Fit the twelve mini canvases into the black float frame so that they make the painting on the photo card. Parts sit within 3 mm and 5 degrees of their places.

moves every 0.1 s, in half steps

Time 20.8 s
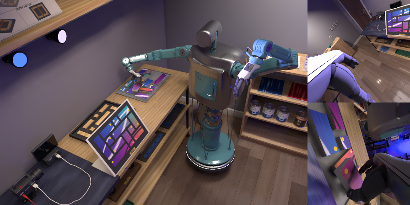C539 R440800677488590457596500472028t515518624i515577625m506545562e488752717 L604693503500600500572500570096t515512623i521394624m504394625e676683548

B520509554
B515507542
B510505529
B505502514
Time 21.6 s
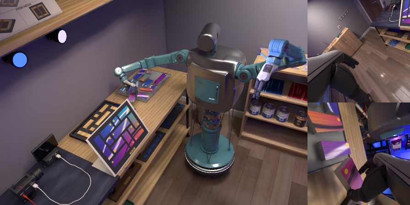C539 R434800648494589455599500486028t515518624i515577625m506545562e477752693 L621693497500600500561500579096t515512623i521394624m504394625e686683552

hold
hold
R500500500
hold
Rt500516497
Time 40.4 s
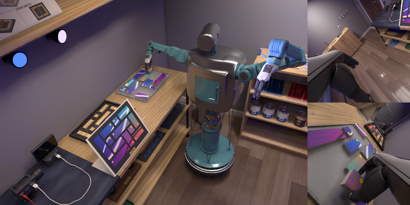C539 R464804757489599506459501409029t515516624i515575625m506544569e528754731 L621693497500600500561500579096t515512623i521394624m504394625e686683552

R457466409498528501500e544546487
R447484385500536500500m500500497e536560477
R443494374500540500500e522556474
R441498371498542501500m500500497
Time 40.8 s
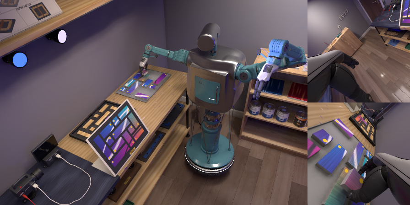C539 R453799731492599509435502424029t515516624i515575625m506544565e536764728 L621693497500600500561500579096t515512623i521394624m504394625e686683552

R440500371496542501500
R440500371499540503500
R440500371499540503500t500516498m500501498
R440500371498540501500
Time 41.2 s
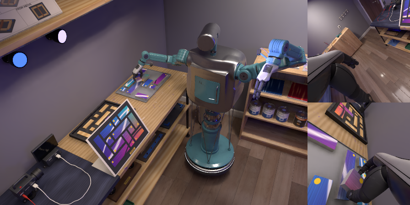C539 R441799704494599511416501446029t515516624i515575625m506544563e532770723 L621693497500600500561500579096t515512623i521394624m504394625e686683552

R441500371498542501500
R441500371499542503500
R441500371499540503500
R440500373498540501500
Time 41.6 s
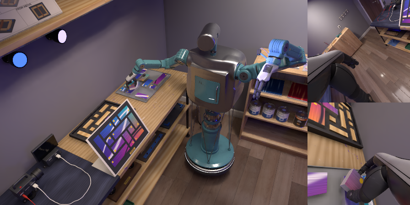C539 R429799677497599512404501473029t515516624i515575625m506545562e515773716 L621693497500600500561500579096t515512623i521394624m504394625e686683552

R440500373498542501500
R444500378500540500500
R447498384500538500500e398482412
R449500389499536503500
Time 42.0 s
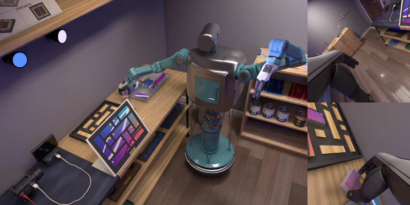C539 R417799652501599513400501502029t515516624i515575625m506545562e491770700 L621693497500600500561500579096t515512623i521394624m504394625e686683552

R450500391499534503500
R450502391498534501500
R450502386498536501500
R451504384500534500500
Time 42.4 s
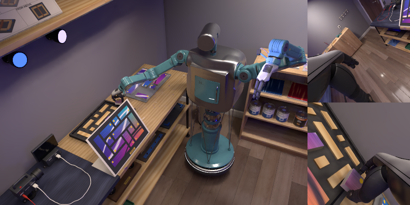C539 R407800629504599512404501529029t515516624i515575625m506545562e478769673 L621693497500600500561500579096t515512623i521394624m504394625e686683552

R453508388501532502500
R459516402499528503500
R473532429499518503500
R487542456498510501500
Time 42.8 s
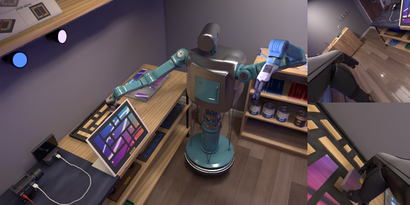C539 R399804612506599512411500546029t515516624i515575625m506545562e475761644 L621693497500600500561500579096t515512623i521394624m504394625e686683552

R495540478
R499528492
R501516497
hold
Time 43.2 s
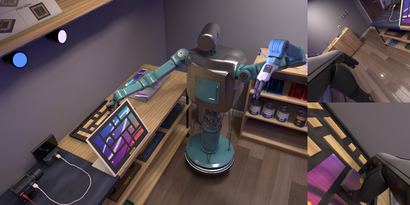C539 R399808611506599511412500547029t515516624i515575625m506545562e476760639 L621693497500600500561500579096t515512623i521394624m504394625e686683552

hold
hold
R500502500
R500506500496500501500
R502510499492500501500
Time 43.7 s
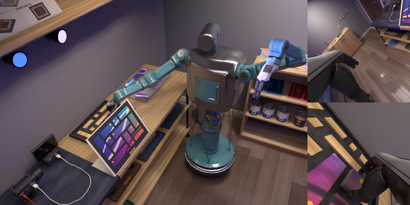C539 R399809610506599509411501546029t515516624i515575625m506545562e476761640 L621693497500600500561500579096t515512623i521394624m504394625e686683552

R502510499
R502512499
R501512497
R500512500
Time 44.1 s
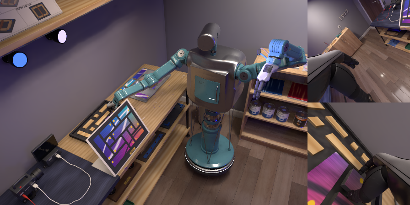C539 R399812610505600507411502546029t514516624i514575625m506545562e477762641 L621693497500600500561500579096t515512623i521394624m504394625e686683552

R500512500
R500510500
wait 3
Rt500509499i501491499
Rt500501500i500499500
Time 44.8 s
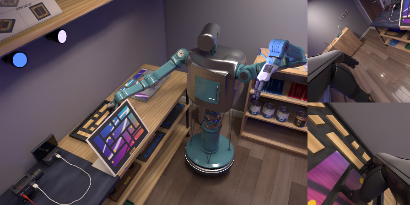C539 R399813610506600507411502546029t514515624i514575625m506545562e477763640 L621693497500600500561500579096t515512623i521394624m504394625e686683552

Rt500499500i500501500
Rt500498500i500501500
Rt500498500i500502500
Rt500497500
hold
Rt500496500
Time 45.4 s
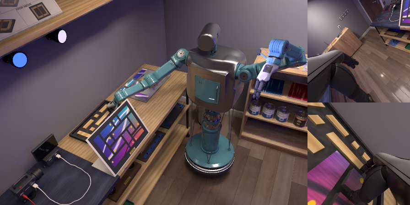C539 R399813610506600507411502546032t514514624i514578625m506545562e477763640 L621693497500600500561500579096t515512623i521394624m504394625e686683552

R500492500
R500476500t500496500
R506462509t500496500
R515456531t500497500
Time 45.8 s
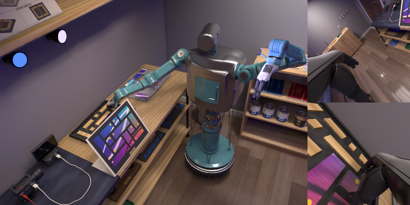C539 R400807612505600507411502546036t514511624i514578625m506545562e476763642 L621693497500600500561500579096t515512623i521394624m504394625e686683552

R527464560t501496500i501506500m500499505
R538476588498502501500t501498500m500498507
R547488606t501500500m500498508
R552496617498502501500m500500506e525526637
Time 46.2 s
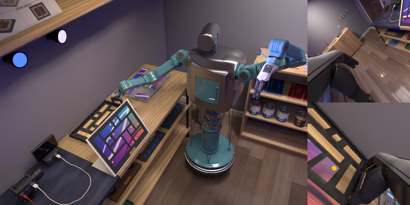C539 R408803630504600506412501547039t515509624i515584625m506543570e478771663 L621693497500600500561500579096t515512623i521394624m504394625e686683552

R556500622m500501505
R557500626498502501500
R557498626
R556500624497502499500
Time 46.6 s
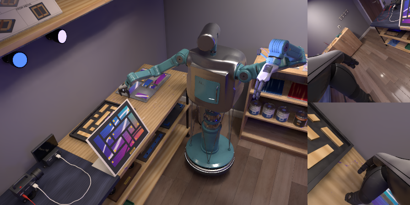C539 R420803656503600504412500547040t515509624i515584625m506544574e488773691 L621693497500600500561500579096t515512623i521394624m504394625e686683552

R555500625
R555502625500502500500
R555500627500502500500
R556500628500504500500
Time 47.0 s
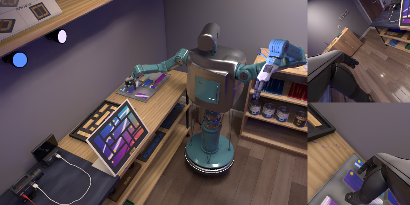C539 R431802682502600502412501548040t515509624i515584625m506544574e506776709 L621693497500600500561500579096t515512623i521394624m504394625e686683552

R555500627500504500500
R556502624499502503500
R556502624e600496535
R556500624500502500500e594490529
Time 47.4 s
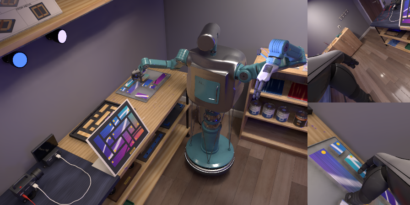C539 R443802708501600501413500549040t515509624i515584625m506544574e528777717 L621693497500600500561500579096t515512623i521394624m504394625e686683552

R554502618500502500500e580486522
R550506607498502501500e572488514
R540512589e558490509
R530518570
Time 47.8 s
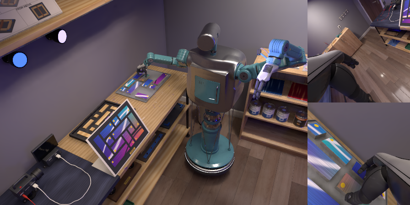C539 R452804729501600500413500550040t515509624i515584625m506544574e543774721 L621693497500600500561500579096t515512623i521394624m504394625e686683552

R522522549501502502500
R513522527
R507518512
hold
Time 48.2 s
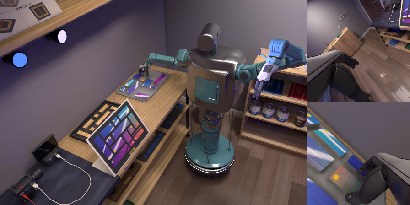C539 R455808735500600500414500550040t515509624i515584625m506544574e547775720 L621693497500600500561500579096t515512623i521394624m504394625e686683552

hold
hold
R498510501
R499520503
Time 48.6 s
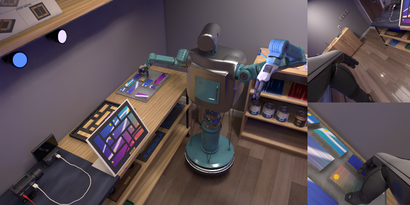C539 R454809735500600500414500550040t515509624i515584625m506544574e547775720 L621693497500600500561500579096t515512623i521394624m504394625e686683552

R501524502
R500522500t500503500i500497500
R500518500t500508500i500492500
R500512500t500501500i500499500
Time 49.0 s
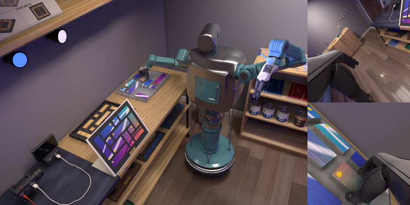C539 R454814735500600500414500550033t515514624i515579625m506544574e548777719 L621693497500600500561500579096t515512623i521394624m504394625e686683552

R500506500t500506500i500494500m500500499
Rt500502500m500500501
Rt500504500i500495500
R500498500t500502500
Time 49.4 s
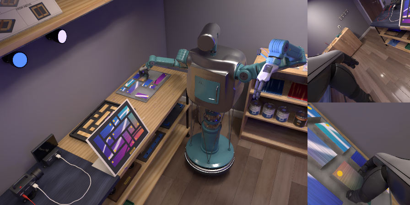C539 R454814735500600500414500550030t515515624i515577626m506544575e548777718 L621693497500600500561500579096t515512623i521394624m504394625e686683552

R500482500t500508499i501492499m500500498
R499462498t501514498i502486498m500500497
R500446489t501516497i502485497m500500497
R498438473t501517497i501483497m500500497
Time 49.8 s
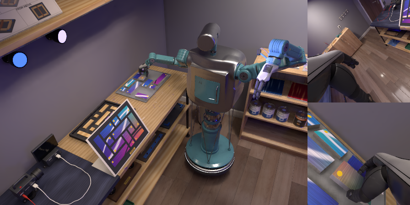C539 R454806734500600500414500550028t515516624i516576625m506544572e547775720 L621693497500600500561500579096t515512623i521394624m504394625e686683552

R494446438499496498500m500500497
R492464404499492498500m500500497
R484482381500486500500m500500497
R479492373500482500500e457508494
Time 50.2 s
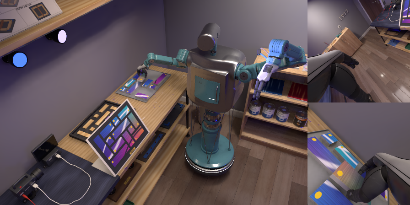C539 R452799713500600501410500544028t515517624i515576625m506544568e542775720 L621693497500600500561500579096t515512623i521394624m504394625e686683552

R471498369497476499500m500500497e444506495
R465500370497470499500e432504491
R459500372498464501500m500500497e424500488
R452498375500460500500e417494486
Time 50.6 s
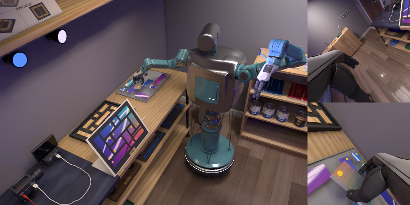C539 R445799685500600500403500523028t515517624i515576625m506544565e528776718 L621693497500600500561500579096t515512623i521394624m504394625e686683552

R444498378500454500500e409486483
R437500381498448501500m500501498e408478481
R430500386498442501500
R423500389497436499500
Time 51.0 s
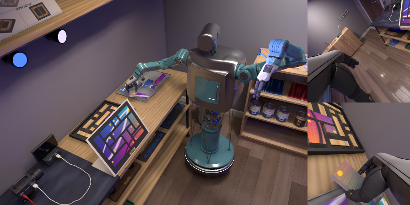C539 R431799661501600501401501484029t515517624i515576625m506545563e508771714 L621693497500600500561500579096t515512623i521394624m504394625e686683552

R418500393497430499500
R415500403498430501500
R424500423496438501500
R435500440496448501500
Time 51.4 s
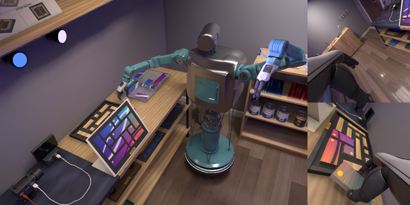C539 R415799642502600501419502441029t515517624i515576625m506545562e488759706 L621693497500600500561500579096t515512623i521394624m504394625e686683552

R440502449496452501500
R442506457497456503500
R443508460497458503500
R449516460496460501500
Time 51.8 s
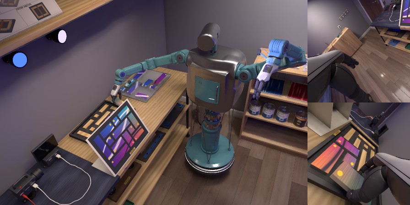C539 R404801633501600501442501419029t515517624i515576625m506545562e477755693 L621693497500600500561500579096t515512623i521394624m504394625e686683552

R461528466498468501500
R476538477500478500500
R489532489501488502500
R497522497
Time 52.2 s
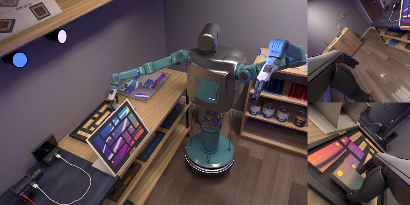C539 R399807629501600500454500411029t515517624i515576625m506545562e473758678 L621693497500600500561500579096t515512623i521394624m504394625e686683552

hold
hold
R500500500
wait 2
R500504500498500501500
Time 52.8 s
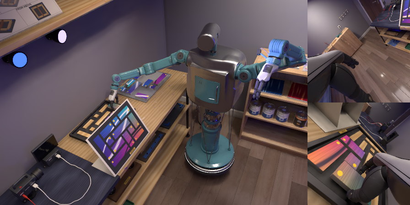C539 R399808629500600500454500411029t515517624i515576625m506545562e473759678 L621693497500600500561500579096t515512623i521394624m504394625e686683552

R503508501497500499500t500516498
R503510501497498499500
R500512500
R499512498
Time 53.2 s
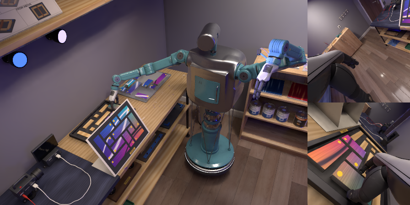C539 R400810629500600499455499411029t515516624i515576625m506545562e474759677 L621693497500600500561500579096t515512623i521394624m504394625e686683552

R500512500
R500510500
R500510500
hold
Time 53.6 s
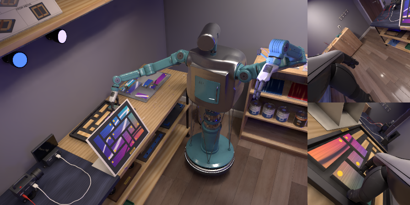C539 R400813629500600499455499411029t515516624i515576625m506545562e474760677 L621693497500600500561500579096t515512623i521394624m504394625e686683552

hold
R500500500
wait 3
Rt500515497i502485497
Rt500507499i501493499
Rt500499500i500501500
Rt500499500
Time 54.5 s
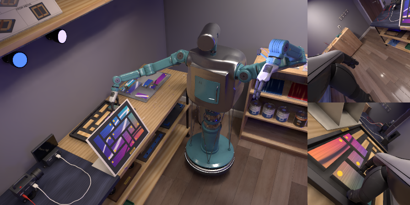C539 R400812629500600499455499411031t515515624i515577625m506545562e474760677 L621693497500600500561500579096t515512623i521394624m504394625e686683552

Rt500498500i500501500
Rt500498500i500502500
Rt500498500
R500490500t500497500
R501472502
R510460515500494500500
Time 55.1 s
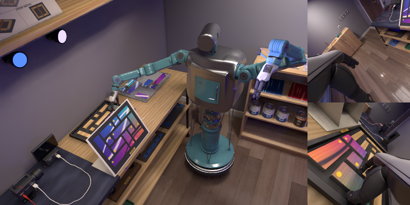C539 R400810629500600499455499411034t515513624i515579625m506545562e474759678 L621693497500600500561500579096t515512623i521394624m504394625e686683552

R525458535501484502500i500502500m500499505
R544470560501472502500t500497500i500505500m500498507
R559482577501460502500m500498508
R568492589501452502500m500500506
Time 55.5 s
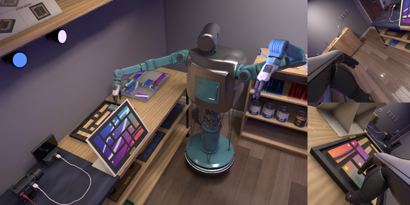C539 R408803640499600499472499404038t515510624i514583625m506543569e477756692 L621693497500600500561500579096t515512623i521394624m504394625e686683552

R575496595501450502500m500501505
R579498600501448502500
R580500602500446504500i501500500
R580502603500446504500
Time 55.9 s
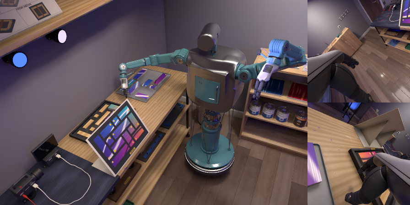C539 R423803660495600499509499400040t515509624i515584625m506544574e487755707 L621693497500600500561500579096t515512623i521394624m504394625e686683552

R581502605501446502500
R582502607501446502500
R582502607499446503500
R582502607499446503500e545480547
